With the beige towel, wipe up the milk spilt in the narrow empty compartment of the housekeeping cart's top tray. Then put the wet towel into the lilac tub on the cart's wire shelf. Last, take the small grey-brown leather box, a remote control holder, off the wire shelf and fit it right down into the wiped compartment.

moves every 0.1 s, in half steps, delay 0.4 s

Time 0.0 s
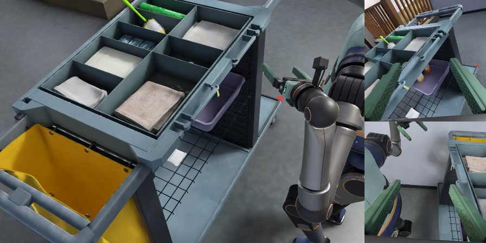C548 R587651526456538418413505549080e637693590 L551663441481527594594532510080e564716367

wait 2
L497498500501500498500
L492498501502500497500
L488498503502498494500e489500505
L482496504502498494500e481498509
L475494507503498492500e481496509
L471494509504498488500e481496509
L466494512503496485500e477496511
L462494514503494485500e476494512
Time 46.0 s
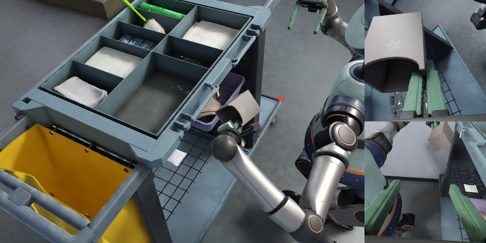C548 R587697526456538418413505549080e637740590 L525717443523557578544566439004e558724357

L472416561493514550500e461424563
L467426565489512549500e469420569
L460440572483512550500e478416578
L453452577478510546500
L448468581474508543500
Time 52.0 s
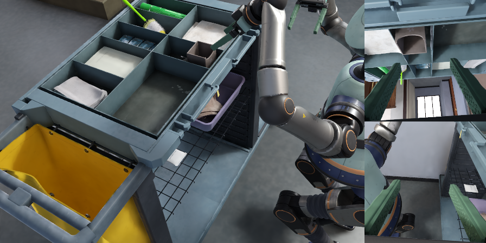C548 R587697526456538418413505549080e637740591 L515672491440572536449500414080e544669410

hold
hold
hold
hold
hold
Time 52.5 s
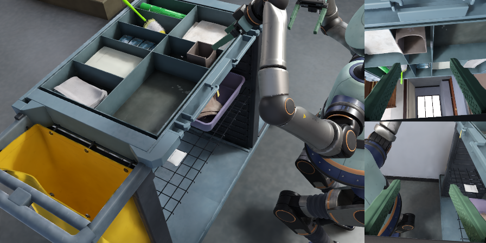C548 R587697526456538418413505549080e637740591 L515672490441572536449500414080e544669410

hold
hold
hold
hold
hold
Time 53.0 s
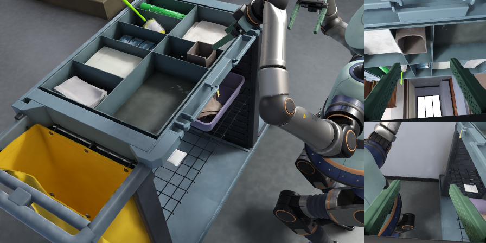C548 R587697526456538418413505549080e637740591 L515672490441572536449500414080e544669410

hold
hold
hold
hold
hold
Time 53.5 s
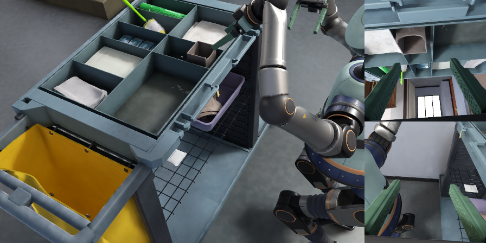C548 R587697526456538418413505549080e637740591 L515672490441572536449500414080e544669410

done
